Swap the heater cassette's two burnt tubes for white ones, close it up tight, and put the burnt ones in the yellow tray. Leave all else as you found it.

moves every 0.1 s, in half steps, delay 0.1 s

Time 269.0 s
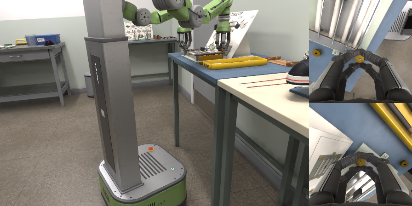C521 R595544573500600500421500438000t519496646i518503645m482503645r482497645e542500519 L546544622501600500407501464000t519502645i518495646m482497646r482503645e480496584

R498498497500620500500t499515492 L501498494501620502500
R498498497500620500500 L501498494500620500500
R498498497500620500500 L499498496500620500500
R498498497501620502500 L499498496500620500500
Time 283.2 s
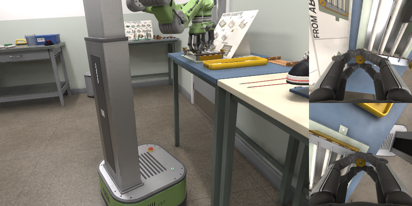C521 R557544565500600500408500460000t519494647i518501645m482507647r482500645e519505502 L585544629500600500401500490000t519502645i518497646m482497646r482503646e514485597

R497498500500620500500e502502503 L498498497502620499500t499491496i500517491m500517491r500483491
R497498500500620500500 L498500497502620499500t499492495m500516491r500484491
R497498500501620502500e501496502 L496498498501620502500t499490495i500518490m500517491r500481490
R499498498503620500500i500481489m500476486e500494500 L496498498501620502500t499491495i500517491m500516491r500482490
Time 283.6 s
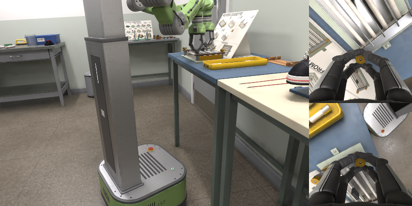C521 R557545565500600500411500546000t519493647i518501645m482507647r482500645e519505502 L585544629501600500429501571000t519503645i518497646m482498646r482504647e514487597

R499498498500620500500i500480489r500520489 L496498498502620499500t499488493i500521488m500520488r500478487
R497498500500620500500e504502505 L496498498502620499500t499489494i500519490m500518490r500480489
R502498499500622500500e501496502 L497498500501620502500t500487493i500521488m500520488r500477487e503502500
R500500497500622500500i500480488r500517490 L497498500501622502500i500522487
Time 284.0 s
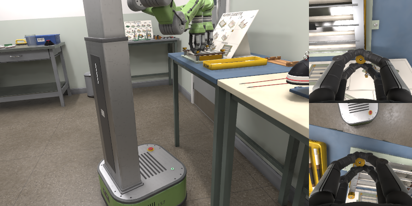C521 R557544566500600500481500598000t519492647i518502646m482509648r482502644e519505502 L585544629501600500511500599000t519503645i518497646m482498646r482504647e514489597

R499500496500620500500e501500502 L497498500502620499500i500522487
R498500497500620500500m500473485 L497498500502620499500t499487493
R498500497500620500500e500500500 L497498500502620499500i500524486r500474485
R498500497500622500500 L497498500502620499500i500523486r500476486
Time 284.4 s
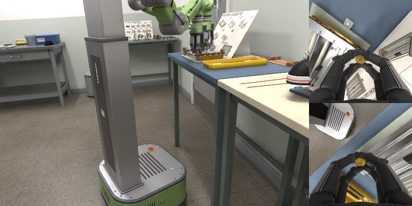C521 R557544566500600500564500577000t519492647i518502645m482510648r482502644e519505503 L585544629501600500585500553000t519503645i518496647m482499645r482505647e514490597

R498500497501620502500 L499498498502620499500
R497500500501594502500t500516492i500482490m500475487r500514492 L499498498502592499500t499490495i500520489m500517490r500479488
R497498500500546500500t500507496i500494496m500486493r500501498 L499496498500546500500t499499498i500508495m500505496r500492494
R496498498500486500500t500496499i500509500m500500497r500488502 L499496498500486500500t499509501i500493499m500491500r500506498
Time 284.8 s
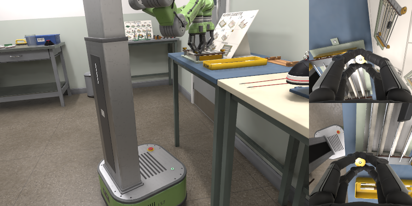C521 R558544565500600500598500522000t519492647i518502645m482511648r482501644e520508503 L585544629501600500600499492000t519503645i518497646m482498645r482505647e514491597

R496498498500426500500t500492499i500513501m500505498r500483503 L499496498500426500500t499513502i500487501m500486502r500511500e503502500
R497498500502390499500e496478495 L499494498500392500500t499514502i500485502m500486502r500513502e503502500
R497498500502380499500i500510501r500488502 L496496498500382500500t500508501i500487502m500489502r500511502
R497498500500380500500i500504500r500495500 L498498497499380498500t500502500i500495500m500496500r500504500
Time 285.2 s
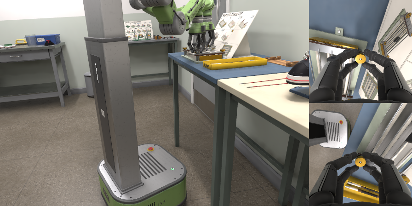C521 R557544565500600501561500579014t519485646i518515646m482515646r482485647e519504502 L585544629501600500582499557018t518517647i518484647m482484647r482515647e514491597

R499500498499380498500i500501500r500499500 L499500498497378500500t500499500i500500499r500501500
R500498500500380500500 L497500500498378501500i500502500m500501500r500499500
R499500498500380500500 L497498500500380500500t500499500m500501500
R499500498500380500500 L499498498500380500500
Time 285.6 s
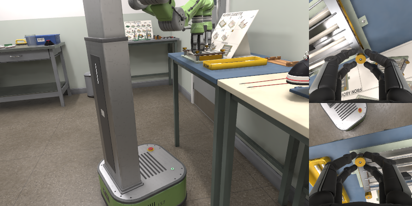C521 R557544566500600500477500597016t519484646i518516646m482515646r482484647e518500501 L585544629501600500507500600017t518516647i518483647m482483647r482516647e514490597

R499498498500380500500 L499498498498380501500
R499498498502380499500e498474497 L499498498499380498500e505490504
R497498500502380499500 L497500500499380498500
R497500500499382498500 L497498500499380498500
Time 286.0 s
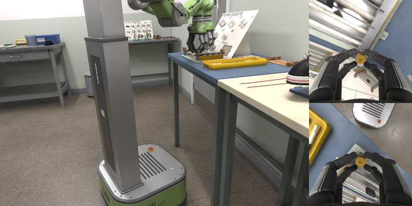C521 R557544566500600501410500543016t519484646i518516646m482515646r482484647e518495500 L585544629501600500426501568017t518516647i518484647m482484647r482516647e514488597

R499500498499380498500 L496498498498380501500
R499498498500380500500 L499498498498380501500
R499498498500380500500 L499498498500380500500
R499498498502382499500 L499498498500382500500
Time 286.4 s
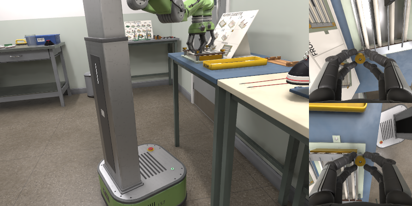C521 R557544566500600500410500456016t519484646i518516646m482515646r482484647e518492500 L585544629500600500401500485017t518516647i518484647m482484647r482516647e514485597

R499498498502382499500e500502500 L499498498499382498500e501494502
R498500497500380500500 L497498500499380498500
R499498498500380500500e502502503 L497500500500380500500
R499498498500380500500 L499498498500380500500
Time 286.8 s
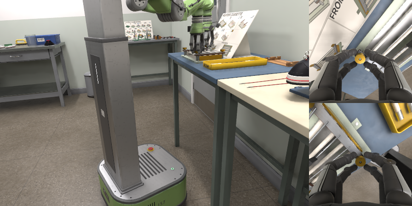C521 R557544565500600500478500403016t519484646i518516646m482515646r482484647e517491500 L585544629501600500450500414017t518516647i518484647m482484647r482516647e514482597

R499498498502380499500e501502502 L498498497499380498500
R497500500500380500500t500504500i500496500m500495500r500505500e501508502 L499498498499380498500t500495500i500506500m500505500r500495500
R497498500499380498500 L497498500498380501500
R499500498500380497500t500504500i500496500r500505500e501500502 L499498498498380501500t500495500i500506500m500505500r500495500e504486502
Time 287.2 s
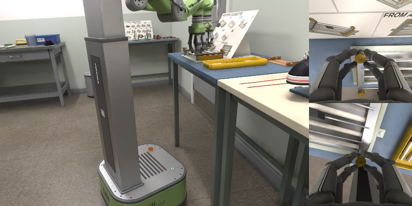C521 R557544566500600500562500422010t519487646i518513646m482512647r482487647e517491500 L585544629501600500536499407009t518513647i518487647m482487647r482513647e514478597

R499502498500380500500t500504500i500496500m500495500r500505500 L499500498500380500500t500495500i500506500m500505500r500495500
R499502498500408500500t500504500i500496500m500495500r500505500 L499502498500408500500t500495500i500506500m500505500r500495500
R499498498500454500500t500504500i500496500m500495500r500505500 L497498500500454500500t500495500i500506500m500505500r500495500
Rt500504500i500496500m500495500r500505500 L496498498t500499499i500502499m500501499r500498499
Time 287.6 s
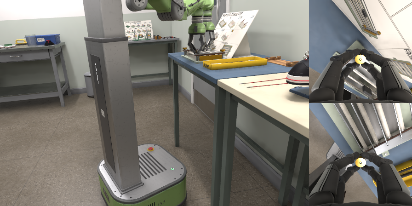C521 R557544565500600500597500475001t519492646i518509646m482508647r482492647e517490500 L585544629501600500585499447000t518508647i518493647m482492647r482508647e514476597

Rt500504500i500496500 Lt500494496i500509495m500509495r500491495
Rt500501500i500499500m500497499r500503499 Lt500488493i500517490m500517491r500483491
Rt500506497i500491496m500490495r500511495 Lt500484492i500522488m500522489r500479489
R497500500500508500500t500508497i500488495m500486494r500514494 L498498497500508500500i500521488r500480489
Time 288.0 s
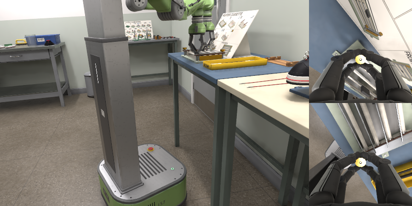C521 R557544565500600500597500475000t519494646i518507647m482506647r482493647e517490500 L585545629500600500585500447000t519507646i518496645m482494645r482505645e514477597

R497500500500550500500t500507497m500487494 L498498497502550499500
R499498498502594499500t500508496i500487494m500486493r500514493 L499496498502594499500m500520489
R499498498502616499500t499508496i500487493m500484492r500514492 L498496497500616500500i500518490
R497498500500620500500t499510495i500485492m500482491r500516491 L498496497500622500500
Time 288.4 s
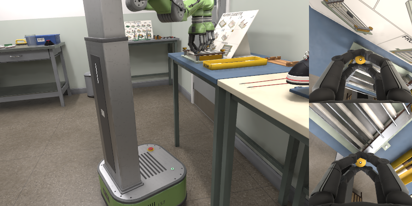C521 R557545565500600500567500426000t519496646i518504645m482504646r482498646e517493500 L585545629501600500543500410000t519504645i518498645m482496645r482503644e514478597

R497498500500620500500t499512494i500483491m500480489r500518490e505508506 L498496497502622499500e503520500
R497498500502620499500t499513493i500481490m500477488r500520489 L498496497502620499500
R499498498502620499500t499514492i500480489m500476486r500521488 L498496497500620500500r500483491
R499498498501620502500 L499498498501620502500
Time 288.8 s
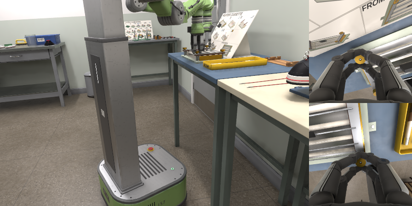C521 R557545565501600500485500401000t519496646i518504646m482505647r482498646e518496500 L585545629501600500456500410000t519503645i518497645m482496645r482502644e514482597

R497498500501620502500 L499498498502620499500m500519489
R497498500500620500500 L498496497502620499500t499488494i500520489
R497498500500620500500 L498496497500620500500
R497498500500620500500 L498498497501620502500r500483490
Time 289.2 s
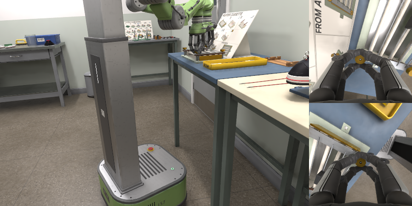C521 R557545565500600501413501450000t519496646i518503645m482505647r482498646e518501501 L585545629501600500402501478000t519503645i518497646m482496645r482502644e514485597

R497498500500620500500 L498498497503620500500i500521488
R497498500500620500500 L498496497502620499500r500482490
R497498500501620502500 L498496497500620500500
R497498500501620502500e505506506 L498498497501620502500
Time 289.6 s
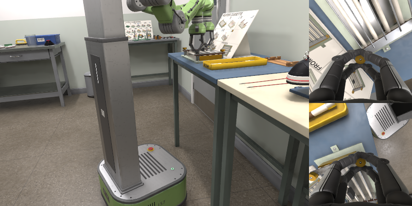C521 R557545565500600500407500537000t519496646i518503645m482505647r482498646e519505502 L585545629501600500422501562000t519503645i518497645m482497645r482503645e514487597

R497496500500620500500 L496498498503620500500m500519490
R497498500500620500500e502496503 L496496498502620499500
R497498500500620500500 L496496498502620499500t500487493
R499498498500620500500e502496503 L496498498502620499500m500519489
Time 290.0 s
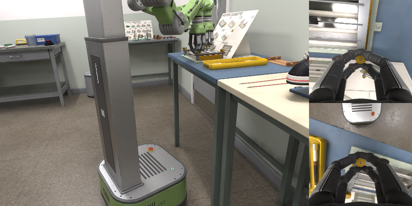C521 R557545565500600500470500595000t519495646i518503645m482504646r482498646e519505502 L585545629501600500499500600000t519504645i518498645m482497645r482503645e514489597

R499498498501620502500e501496502 L497498500501622502500
R499498498501620502500e501498502 L497498500501620502500r500480489e508502504
R497498500500620500500 L497496500502620499500t499486493
R497496500500620500500e502500503 L497498500502620499500
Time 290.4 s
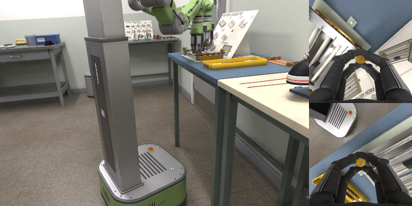C521 R557545565500600500555500583000t519495646i518503645m482505647r482498646e519506503 L585545629500600500578500563000t520504645i518497645m482498645r482504645e514490597

R497496500500620500500 L497498500502620499500
R497496500500612500500t500515492i500481489m500477487r500520488 L499498498502612499500t499487493
R497496500502570499500t500509495i500488493m500484491r500512492 L499496498500570500500t499493495i500513492m500511493r500487492
R497494500502518499500t500498499i500502498m500499497r500498498 L499494498500518500500t499504499i500499498m500497499r500501498
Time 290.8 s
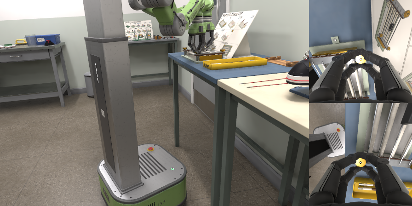C521 R557545565500600500597500524000t519495646i518503645m482505647r482498645e519507503 L585545629500600500600500494000t519503645i518497645m482498645r482504645e514491597

R497494500500456500500t499490500i500512501m500509499r500487501 L499494498500456500500t499512501i500489501m500488501r500511501
R497494500500406500500t499488501i500514502m500512500r500485502 L498494497500406500500t499513502i500487502m500486502r500513502
R497494500500382500500t499489501i500513502m500513501r500486502 L496494498499384498500t499511502i500486502m500487502r500514502
R497500500500378500500t500496501i500506501m500508501 L496498498499380498500t500504501i500489502m500493502r500507502
